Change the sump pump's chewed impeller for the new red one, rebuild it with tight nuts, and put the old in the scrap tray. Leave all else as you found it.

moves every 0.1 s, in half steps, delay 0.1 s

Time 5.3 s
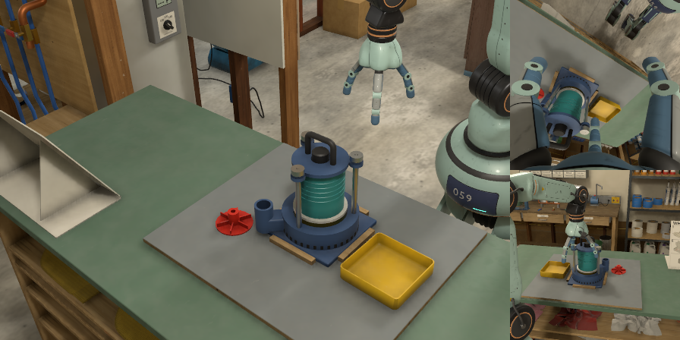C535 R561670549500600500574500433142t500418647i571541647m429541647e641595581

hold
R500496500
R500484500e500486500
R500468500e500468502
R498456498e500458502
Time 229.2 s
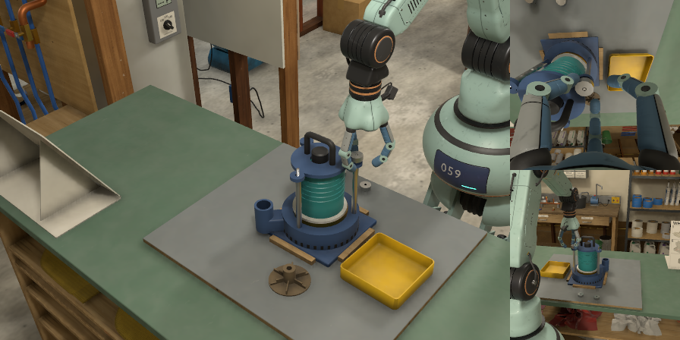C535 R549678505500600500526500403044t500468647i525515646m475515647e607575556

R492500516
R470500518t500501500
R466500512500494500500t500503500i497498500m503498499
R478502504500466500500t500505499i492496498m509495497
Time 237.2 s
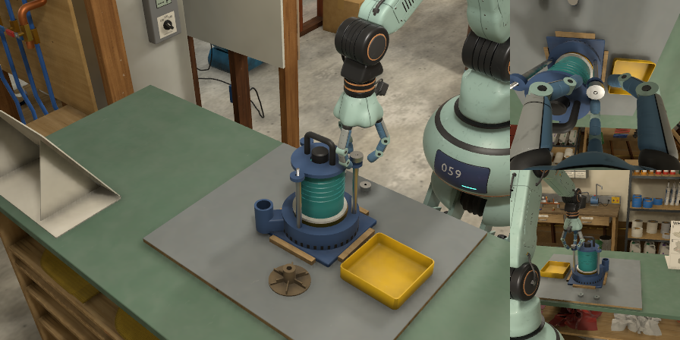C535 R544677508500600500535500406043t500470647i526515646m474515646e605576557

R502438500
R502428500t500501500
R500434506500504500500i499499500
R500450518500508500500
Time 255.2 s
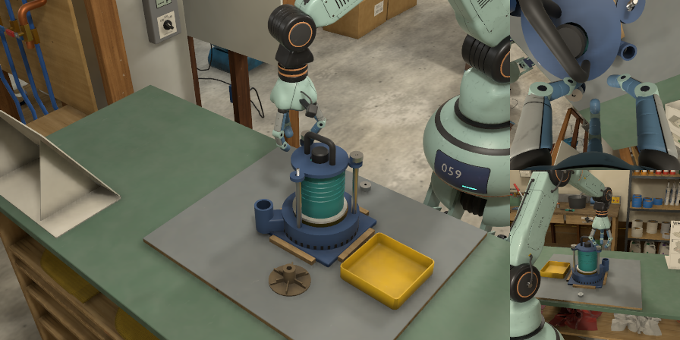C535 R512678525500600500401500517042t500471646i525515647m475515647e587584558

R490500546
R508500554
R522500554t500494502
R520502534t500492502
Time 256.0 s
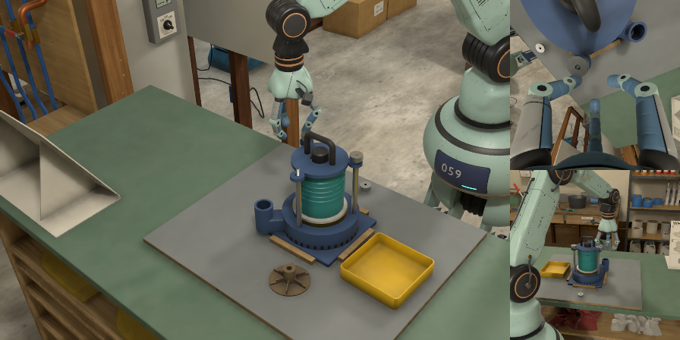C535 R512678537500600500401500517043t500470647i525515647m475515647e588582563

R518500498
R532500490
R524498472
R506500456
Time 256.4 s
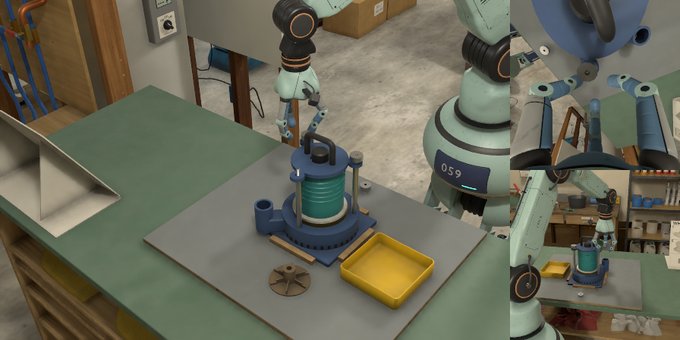C535 R516678536500600500401500517042t500471647i525515647m475515647e591580563

R492502448
R480502450t500504499
R468500472t500506498
R464500500
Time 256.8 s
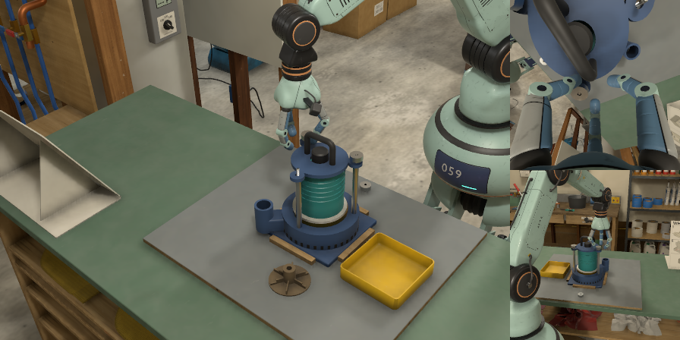C535 R513678525500600500401500517042t500471647i525515647m475515647e587584558

R474500528t500501500
R490502544t500499500
R506500554
R524500554t500494502
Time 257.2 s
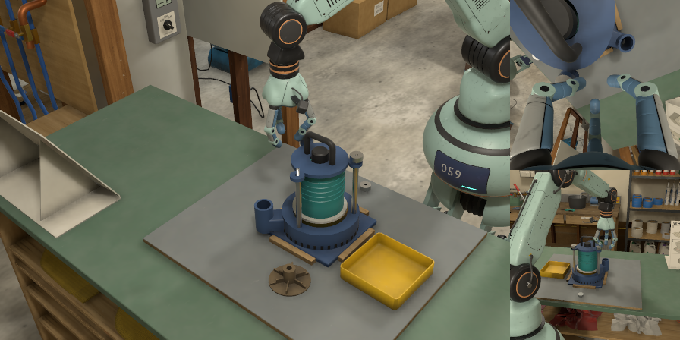C535 R509678531500600500401500517038t500477645i525515647m475515647e585584560

R538502530t500492503
R540500500t500493502
R524500472t500499500
R506500456
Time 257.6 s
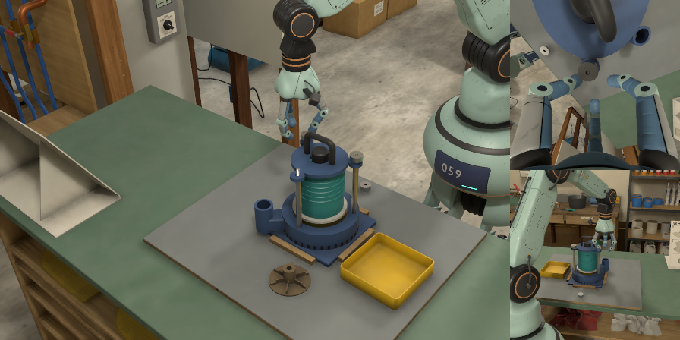C535 R516678534500600500401500517044t500469647i525515647m475515647e591580562

R492502450t500502500
R482502452t500505499
R468502472t500507499
R462500498t500504499
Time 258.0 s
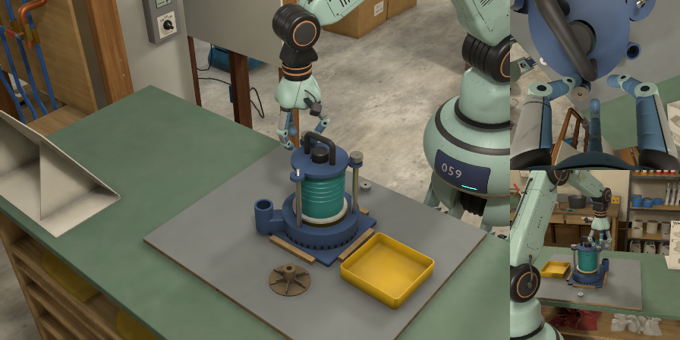C535 R514678526500600500401500517043t500470647i525515647m475515647e589582559

R472500528t500501500
R490500546t500499500
R508498554
R524500552t500494501
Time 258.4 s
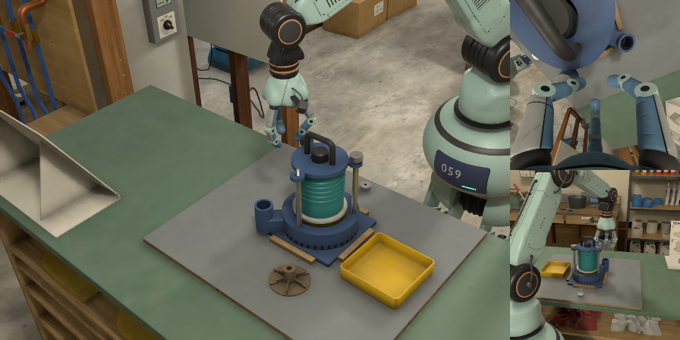C535 R509678533500600500401500517038t500477645i525515647m475515647e586583561

R538502530t500492502
R540500500t500493502
R524500472t500499501
R506502456t500501500
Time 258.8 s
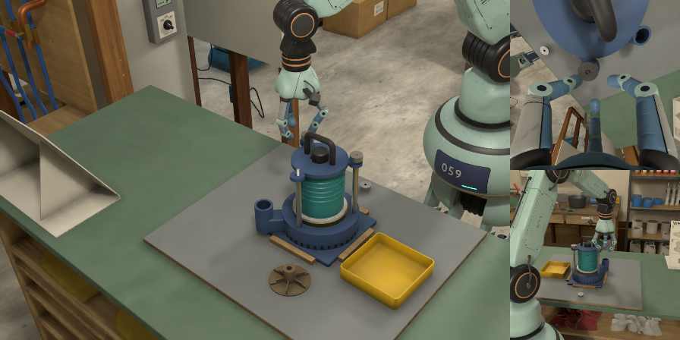C535 R516678536500600500401500517044t500469647i525515647m475515647e591580563

R492502448
R482500450t500505499
R468500472t500506498
R462502500
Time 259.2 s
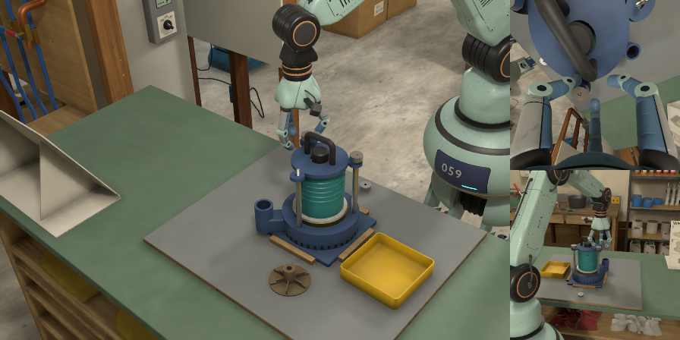C535 R513678525500600500401500517042t500471647i525515647m475515647e587584558

R474500528t500501500
R490500546t500499501
R508500554t500498501
R524500552
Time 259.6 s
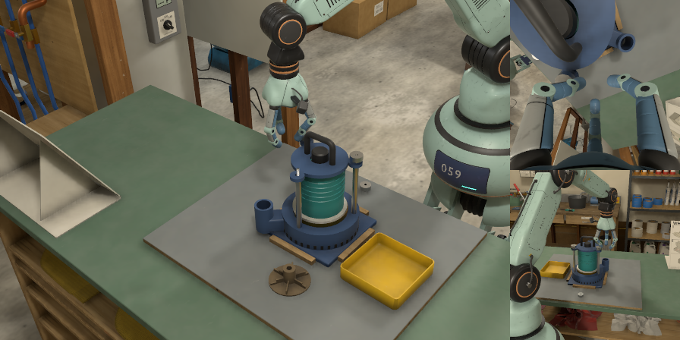C535 R509678533500600500401500517038t500477645i525515647m475515647e586584561

R538502530t500492502
R540500500t500492502
R524500472t500498500
R506500456t500501500
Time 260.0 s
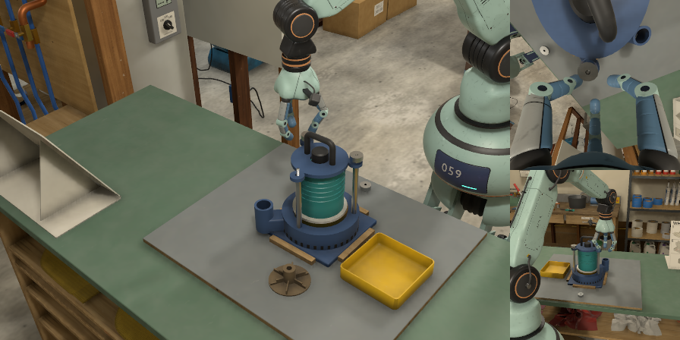C535 R516678535500600500401500517044t500469647i525515647m475515647e591580563

R492502450t500502499
R486502450t500505499
R500500474t500506498
R520500500
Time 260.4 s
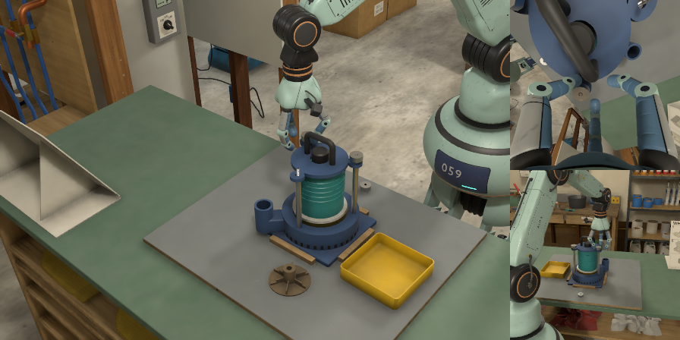C535 R515678526500600500401500517043t500470647i525515647m475515647e589582559

R528500520t500501500
R524500526500496500500t500505501i494497500m505497500
R512500518500476500500t500511501i489494500m511494500
R502500506500460500500t500512500i489494500m511494500
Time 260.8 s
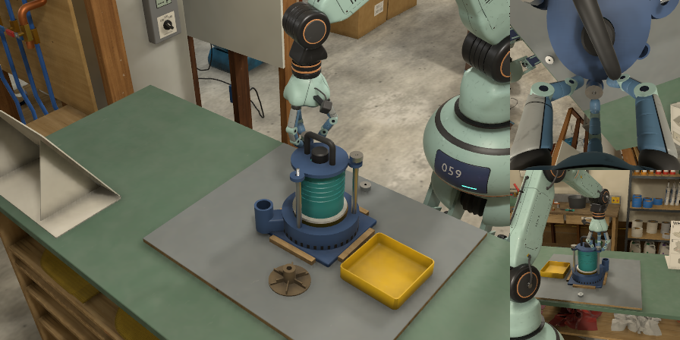C535 R520678530500600500401500513037t500474647i523514647m476514647e593580560

R500502500500470500500t500505498i494496498m506497498
Rt500511495i485491492m514492493
Rt500519489i476486484m523487485
Rt500517491i479487486m521488487
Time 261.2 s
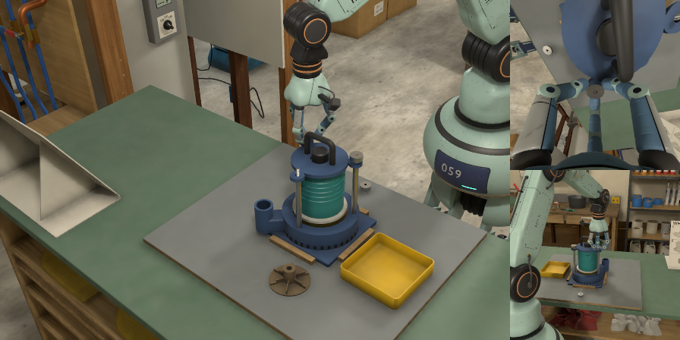C535 R520679530500600500400500496022t500481646i516510646m484509646e593579561

hold
Rt500516492i480488487
hold
R500498502500498500500
hold
Rt500517491i478487486m522488486
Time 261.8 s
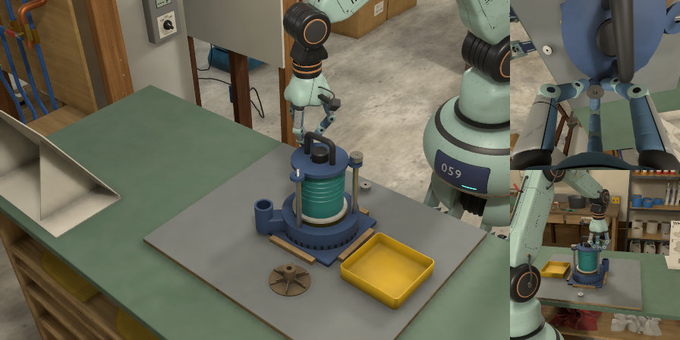C535 R520679530500600500400500495020t500482646i516509646m484509646e593579561

R500498502500508500500t500521489i474485482m526485482
R500498500500542500500t500523487i472484479m528484479
R500498500500578500500i471484479
R500498500500596500500t500520489i473487482m525484483
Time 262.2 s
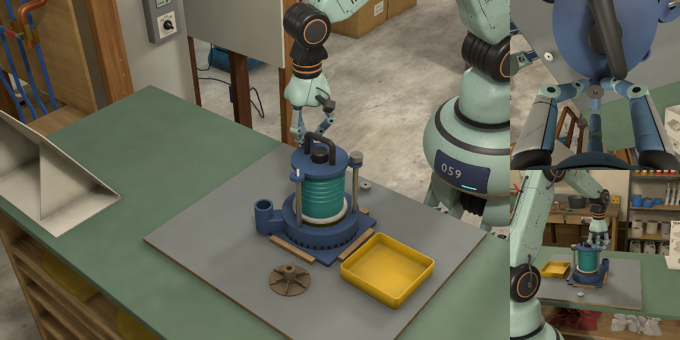C535 R520679530500600500401500516020t500482646i517508646m485510645e593579561

R500498500500600500500t500515492i478491487m518487488
R500496500500600500500m518486488
R500498500500594500500i477492487
R500498500500560500500t500517491i475493486m519484487
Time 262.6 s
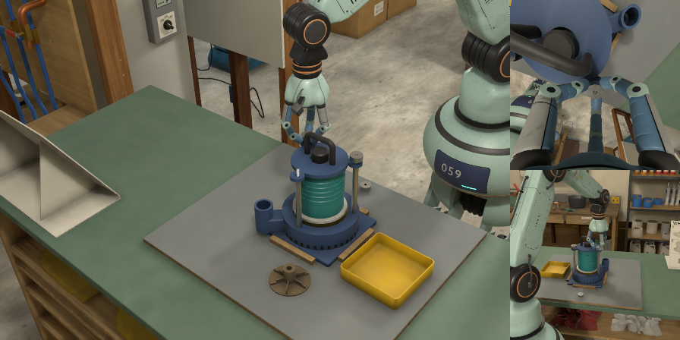C535 R520679530500600500444500583020t500482645i518506646m486512645e593580561

Rt500519490i471493483m521481484
Rt500521488i468492480m523478481
Rt500522487i467492479m524477480
Rm523477480
Rt500522488i467493479m523476480
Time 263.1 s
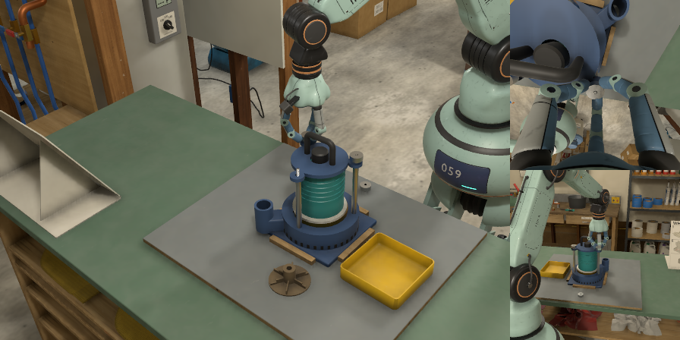C535 R520679530500600500452500588020t500483645i518505645m486512645e593580561

R500496502
R502494502
Ri466494480m523475480
hold
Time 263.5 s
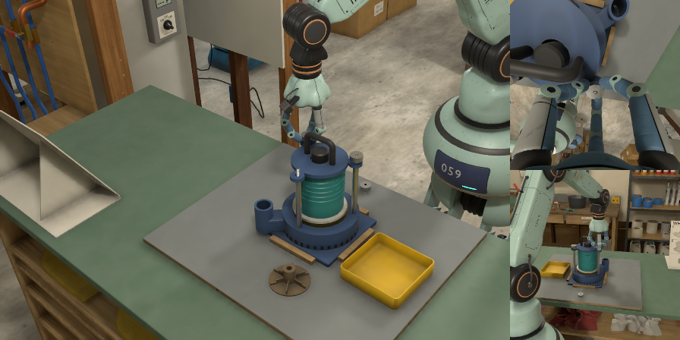C535 R520679530500600500452500588020t500483645i517506645m486512645e593579561

hold
R502500502500500500500i466495479m523475479
hold
hold
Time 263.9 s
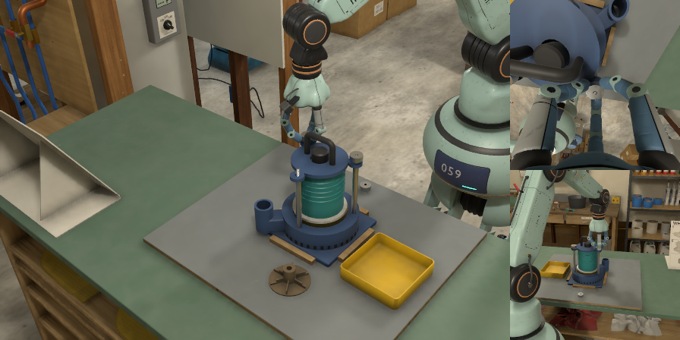C535 R520679530500600500451500587020t500483645i517506646m485511645e593579561

hold
R502496502500492500500t500514493i479493489m517487489
R502494502500482500500t500502499i496499499m503497499
R502496502500486500500t500498500i502501500m499501500
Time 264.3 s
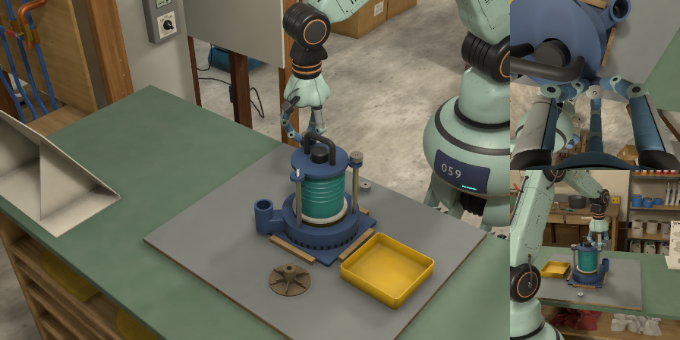C535 R520679530500600500447500585020t500482645i517507646m485511646e593579561

R502496502t500496500i503502500m497502500
Rt500493500i507504500m493504500
Rt500490500i508507500m491504500
hold
